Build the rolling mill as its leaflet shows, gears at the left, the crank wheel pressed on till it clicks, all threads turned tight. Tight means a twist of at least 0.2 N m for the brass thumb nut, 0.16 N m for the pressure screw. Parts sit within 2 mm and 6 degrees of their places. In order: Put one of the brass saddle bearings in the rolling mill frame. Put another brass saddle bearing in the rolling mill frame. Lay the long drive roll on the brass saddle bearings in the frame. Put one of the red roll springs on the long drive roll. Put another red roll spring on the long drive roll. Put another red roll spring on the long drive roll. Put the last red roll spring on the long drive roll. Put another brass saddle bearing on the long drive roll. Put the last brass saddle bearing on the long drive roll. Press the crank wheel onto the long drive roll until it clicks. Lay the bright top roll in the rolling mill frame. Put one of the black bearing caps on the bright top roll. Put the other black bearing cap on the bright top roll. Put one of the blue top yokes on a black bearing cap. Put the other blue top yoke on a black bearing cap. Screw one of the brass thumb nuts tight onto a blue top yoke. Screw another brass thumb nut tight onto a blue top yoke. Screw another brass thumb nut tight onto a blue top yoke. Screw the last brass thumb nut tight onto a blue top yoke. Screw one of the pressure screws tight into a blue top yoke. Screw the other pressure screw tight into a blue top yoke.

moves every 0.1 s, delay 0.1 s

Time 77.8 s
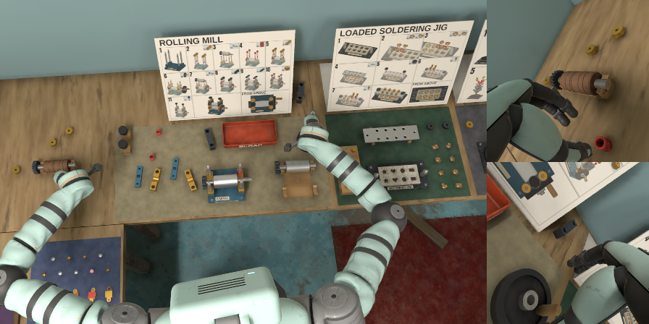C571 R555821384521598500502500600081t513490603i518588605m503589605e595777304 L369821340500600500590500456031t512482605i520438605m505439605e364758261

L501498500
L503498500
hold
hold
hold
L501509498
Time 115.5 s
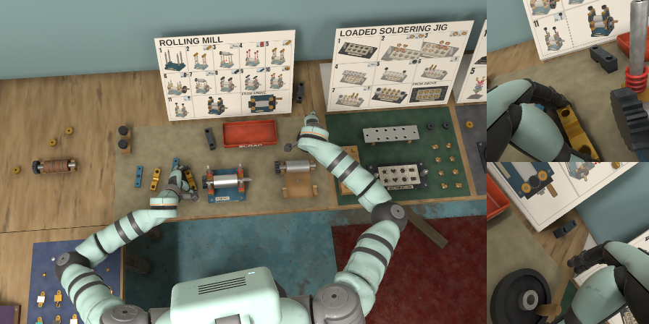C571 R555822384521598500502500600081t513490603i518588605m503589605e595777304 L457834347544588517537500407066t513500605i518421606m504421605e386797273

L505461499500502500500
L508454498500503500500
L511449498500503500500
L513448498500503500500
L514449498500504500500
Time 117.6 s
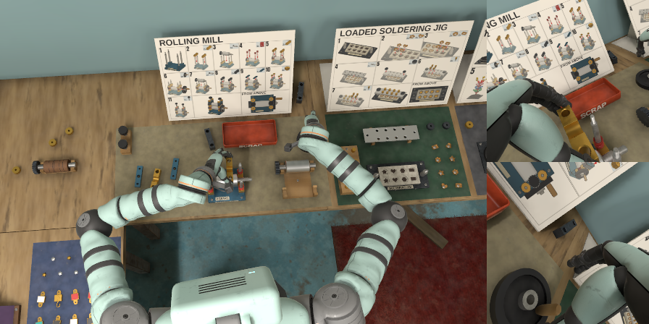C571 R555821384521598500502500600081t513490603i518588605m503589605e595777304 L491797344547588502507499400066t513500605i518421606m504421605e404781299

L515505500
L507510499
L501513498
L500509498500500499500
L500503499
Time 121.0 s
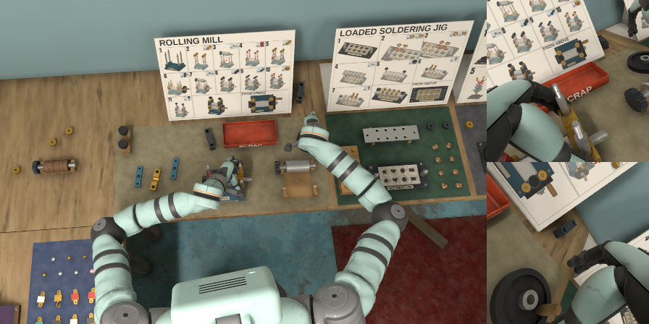C571 R555822384521598500502500600081t513490603i518588605m503589605e595777304 L498816345547588502507499400073t514504605i518418606m504418605e409791296

Li500496499
hold
hold
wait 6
L500483498
L500467498
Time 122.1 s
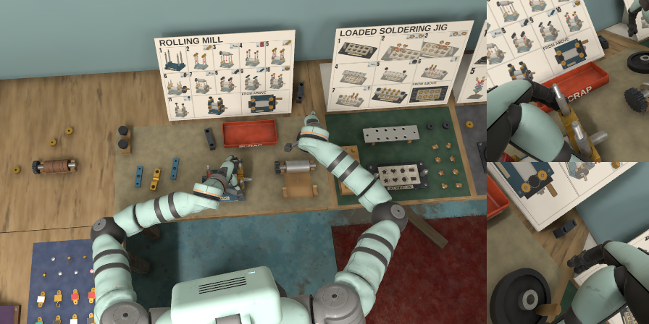C571 R555822384521598500502500600081t513490603i518588605m503589605e595777304 L498815345547588502507499400081t513510603i518412605m504411605e409791296

L499461499
L499462499
L496471499
L490483500t500501500i500499500
L478492501500502500500
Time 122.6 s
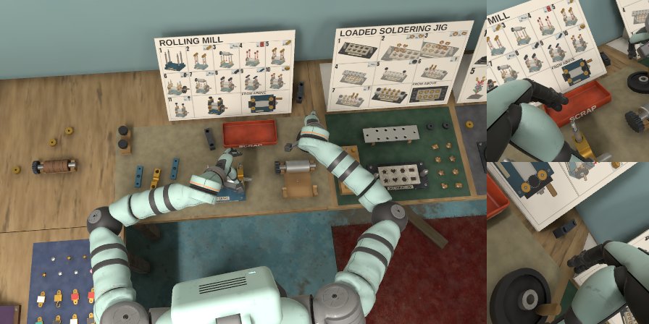C571 R555822384521598500502500600081t513490603i518588605m503589605e595777304 L497797345547588502507499400081t513510603i518412605m504411605e409782301

L465497502500504500500
L456499502500504500500
L450502502500504500500
L449505503500505500500
L450508503500505500500
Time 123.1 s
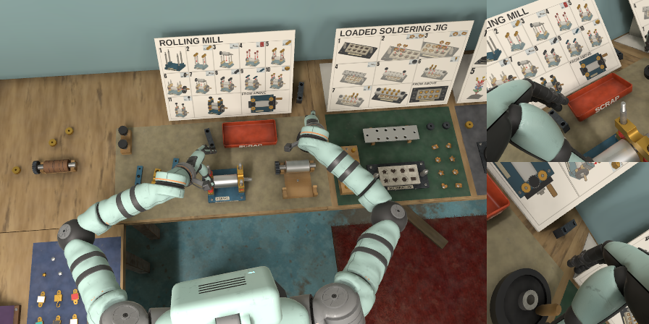C571 R555822384521598500502500600081t513490603i518588605m503589605e595777304 L475797346547588499500499400081t513511603i518412605m504411605e392780292

L452514503500505500500
L454520503500504500500
L455522503500504501500
L456522503500504501500
L456522503500504500500
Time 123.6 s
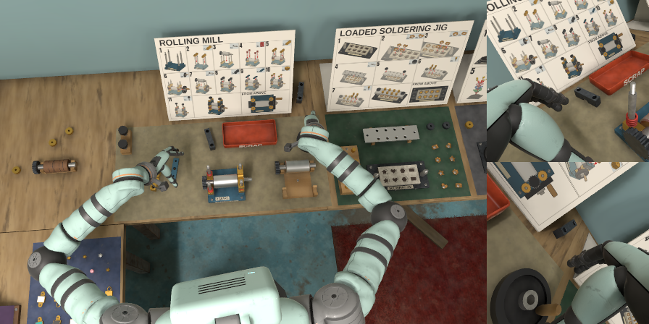C571 R555821384521598500502500600081t513490603i518588605m503589605e595777304 L449807348547588495491499400081t513511603i518412605m504411605e376780275

L456523503500504500500
L457522503501504500500
L460520502501504500500
L468516501500503501500
L478511500500502501500
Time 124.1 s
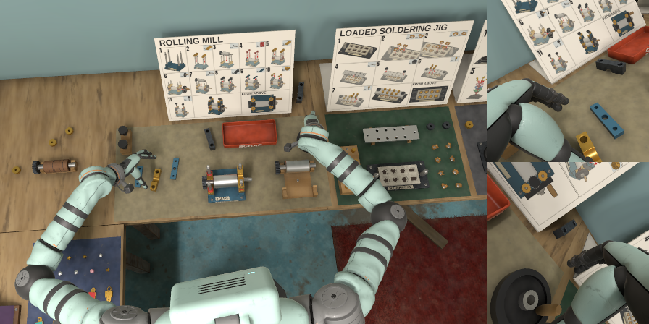C571 R555821384521598500502500600081t513490603i518588605m503589605e595777304 L425820350547588492483500401081t513511603i518412605m504411605e370781263

L489504500
hold
hold
hold
hold
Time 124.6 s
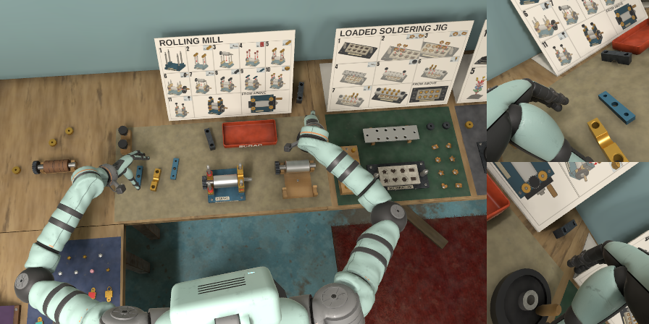C571 R555821384521598500502500600081t513490603i518588605m503589605e595777304 L421822350546588491482500402081t513511603i518412605m504411605e370781262

hold
L502499499
hold
L501498499
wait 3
L511507496500501500500
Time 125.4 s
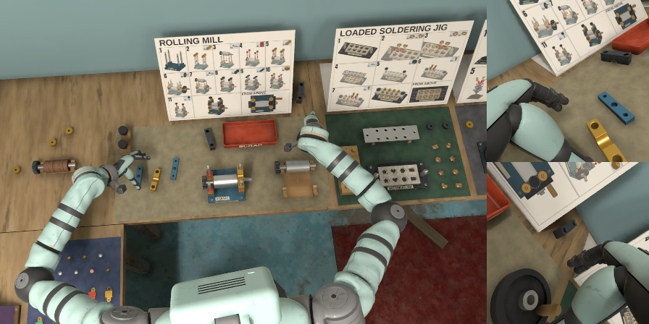C571 R555821384521598500502500600081t513490603i518588605m503589605e595777304 L422822350546588491482500402081t513511603i518412605m504411605e370781262

L520515493
L518518494500501500500
L513519496
L507518498
L502516499
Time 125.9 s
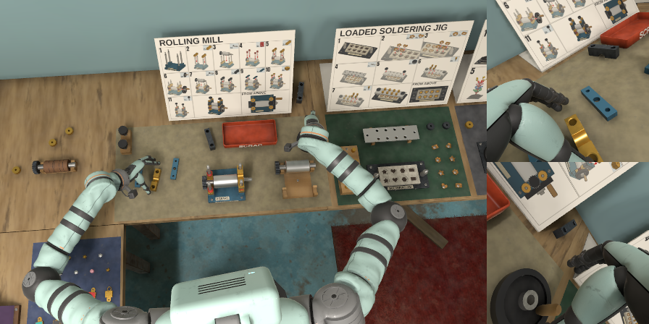C571 R555821384521598500502500600081t513490603i518588605m503589605e595777304 L429830348546588490480499402081t513511603i518412605m504411605e373787263

L500509498
hold
hold
Lt500496501i500503501m499503500
Lt500494501i500505501m499505500
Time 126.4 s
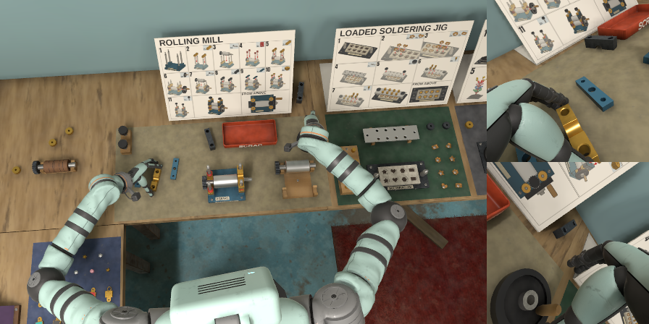C571 R555821384521598500502500600081t513490603i518588605m503589605e595777304 L429835348546588490480499402081t513511603i518412605m504411605e374789262

Lt500494501
Li500502500m500505500
Lt500499501i500495499m500505500
Lt500502500m500505500
Lm500505500
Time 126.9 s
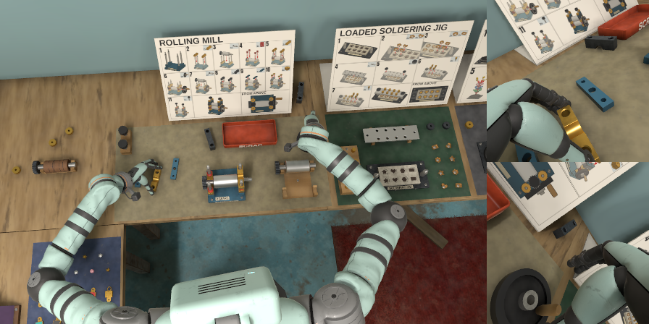C571 R555821384521598500502500600081t513490603i518588605m503589605e595777304 L429835348546588490480500402076t513506604i518417606m503419605e374789262

Lm500505500
Lt500490502i500504501m500503500
Lt500478503i499511502m500505500
Lt500469502i499517502m500508499
Lt500473501m500510499
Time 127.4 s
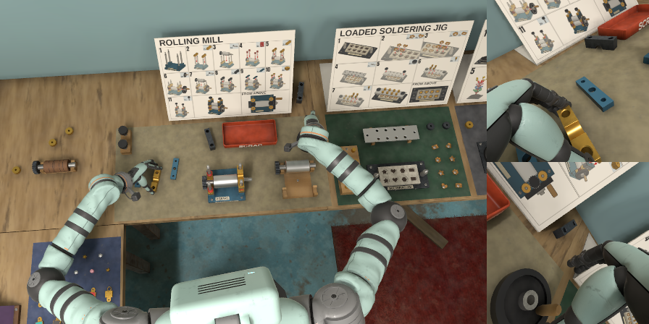C571 R555821384521598500502500600081t513490603i518588605m503589605e595777304 L429835348546588490480500402069t513503605i518420607m503422605e374789262

Lt500473500i500514501m501511499
hold
hold
hold
L501488499
L502478499
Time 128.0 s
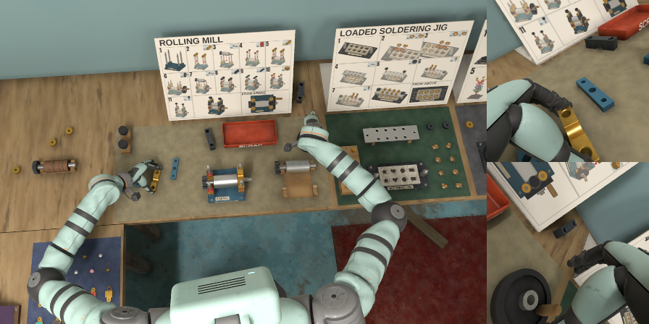C571 R555821384521598500502500600081t513490603i518588605m503589605e595777304 L429835348546588491480500402068t512502605i518421607m504422605e374789262

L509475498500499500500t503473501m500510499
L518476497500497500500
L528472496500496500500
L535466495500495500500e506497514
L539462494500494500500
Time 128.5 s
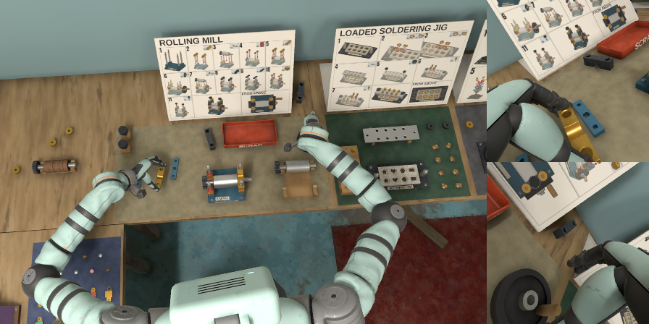C571 R555821384521598500502500600081t513490603i518588605m503589605e595777304 L436823347546588492484500401068t513502605i518421607m503423605e372784265

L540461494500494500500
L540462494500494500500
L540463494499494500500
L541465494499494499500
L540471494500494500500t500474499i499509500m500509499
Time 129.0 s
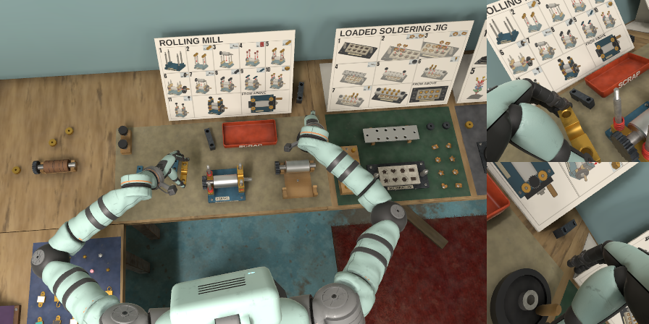C571 R555821384521598500502500600081t513490603i518588605m503589605e595777304 L458803345546589498496499400064t514500606i518425608m503422605e379780278

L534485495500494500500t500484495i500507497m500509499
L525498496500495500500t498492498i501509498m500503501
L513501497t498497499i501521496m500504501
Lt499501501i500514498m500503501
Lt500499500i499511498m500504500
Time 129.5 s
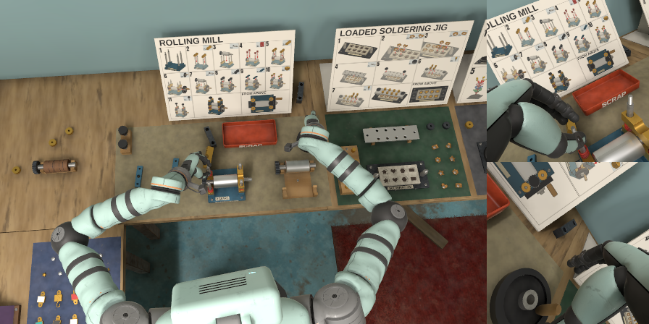C571 R555822384521598500502500600081t513490603i518588605m503589605e595777304 L474796343546589502506499400017t513470604i518446607m504435605e389779290

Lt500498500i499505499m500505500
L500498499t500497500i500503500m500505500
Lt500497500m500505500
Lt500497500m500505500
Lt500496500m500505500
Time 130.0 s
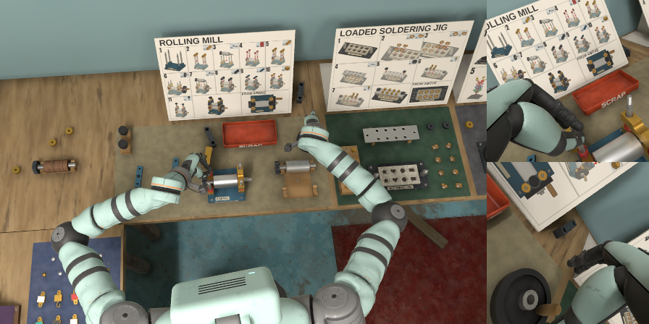C571 R555822384521598500502500600081t513490603i518588605m503589605e595777304 L474796343546589502505499400006t513468604i518458606m504442605e389779290

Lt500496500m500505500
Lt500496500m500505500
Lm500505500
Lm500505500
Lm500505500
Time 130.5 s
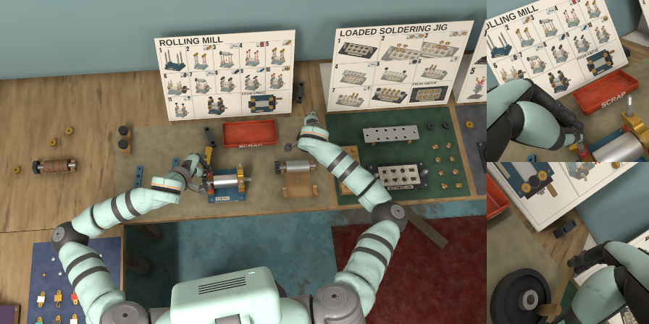C571 R555821384521598500502500600081t513490603i518588605m503589605e595777304 L474796343546589502505499400000t513466605i518457606m504450605e389779290

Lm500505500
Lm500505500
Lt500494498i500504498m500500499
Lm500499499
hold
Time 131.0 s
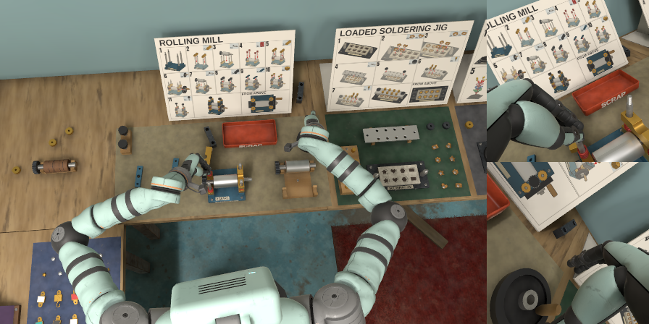C571 R555822384521598500502500600081t513490603i518588605m503589605e595777304 L474796343546589502505499400000t512465605i518457606m504456605e389779290

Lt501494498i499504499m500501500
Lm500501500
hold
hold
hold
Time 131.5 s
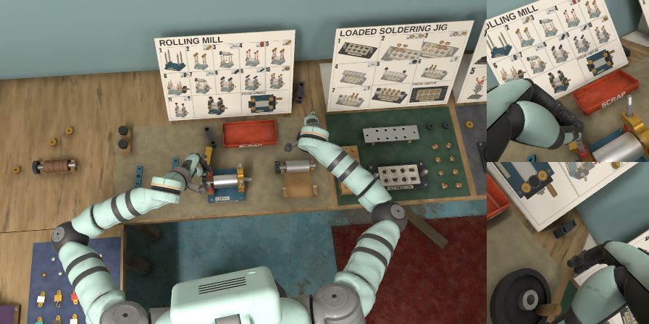C571 R555822384521598500502500600081t513490603i518588605m503589605e595777304 L474796343546589502505499400000t512464604i518457606m504455605e389779290

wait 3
Lt501496499i500504499
hold
hold
Lt501496498i499503499
hold
hold
L500499501500505501500t501496499i500502499m500499500
L500499504500510503500t501504500i501495501m500493501
L499498507501514504500t500517501i501482502m500484501
L499498508501516504500t501524500i501475501m500479501
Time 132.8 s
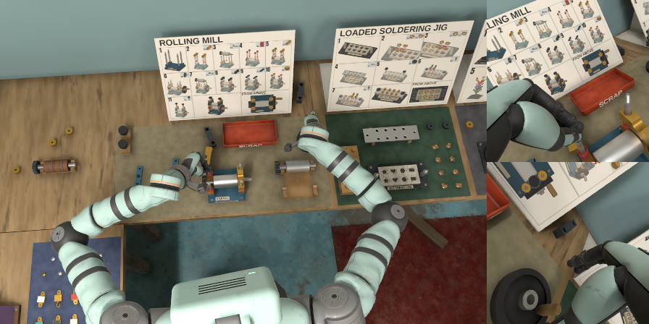C571 R555821384521598500502500600081t513490603i518588605m503589605e595777304 L474796344544590498498499400000t512465604i518458605m504454605e389778290

L499498508501517504500t500521500i500477500m500484500
L500498508501518504500m500491499
L500498508502518504500i499494498
L499498507503517504500t501502500
L499498507503517504500m500499500
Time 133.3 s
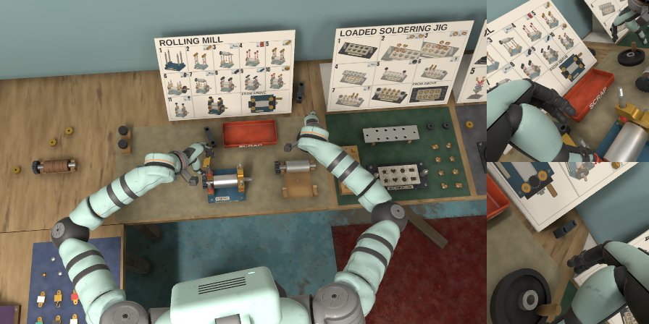C571 R555822384521598500502500600081t513490603i518588605m503589605e595777304 L473796349534593487465499406043t512489605i518433606m504433605e390775293

L500499507503518504500
L500499507503518504500
L500499507503517504500
L500499507503518504500
L499500507504518503500
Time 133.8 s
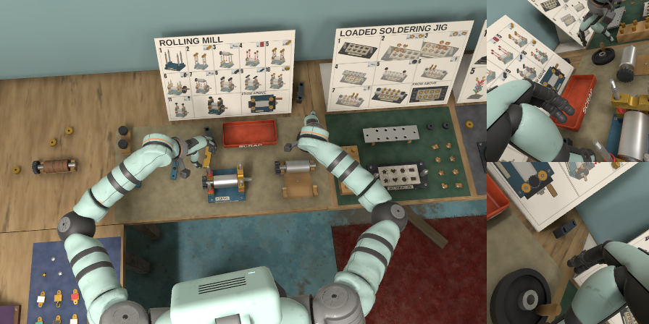C571 R555822384521598500502500600081t513490603i518588605m503589605e595777304 L473797353521596482436500423045t513489605i518432606m504432605e395774296

L500499507504517503500
L499499507504517503500
L499500507505518502500
L500501507505518502500
L500507506504517502500
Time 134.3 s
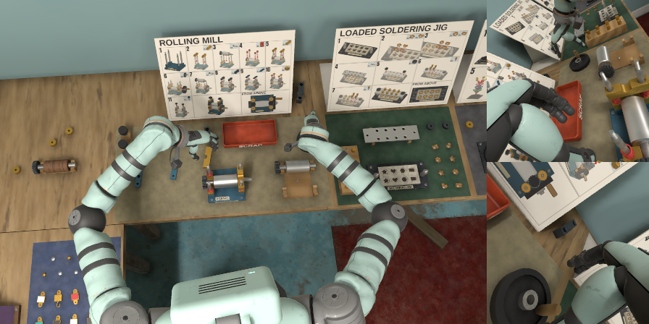C571 R555822384521598500502500600081t513490603i518588605m503589605e595777304 L472797358510598484414501449045t513489605i518432606m504432605e401773301

L499514506505517502500
L499520506505517501500
L499525506505517501500
L499528507506517501500
L498528506506518501500
